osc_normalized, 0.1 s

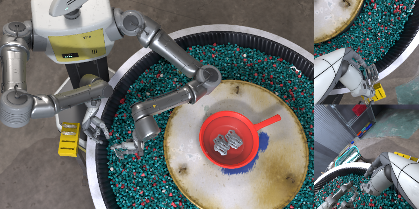R 512 36 298, 70 50 -51, 24 -84 -49, 9, tips 16 33 134, 17 69 136, 7 47 81, -11 43 71. L 565 93 268, -8 -84 -54, -6 -54 84, 44, tips 12 -9 134, 17 -91 136, 7 -48 69, -11 -45 62. Base. Camera 1008 78 1885, -35 12 -93, 20 98 5

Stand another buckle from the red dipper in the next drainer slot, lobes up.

[0.004, 0.006, 0.002, -0.011, -0.012, 0.007, 0.82, 0.000, 0.000, 0.000, 0.000, 0.000, 0.000, 0.000, 0.000, 0.000, 0.000, 0.000, 0.000, -0.002, -0.016, -0.001, -0.010, 0.002, 0.013, 0.44, 0.000, 0.000, 0.000, 0.000, 0.000, 0.000, 0.000, 0.000, 0.000, 0.000, 0.000, 0.000, 0.000, 0.000, 0.000]
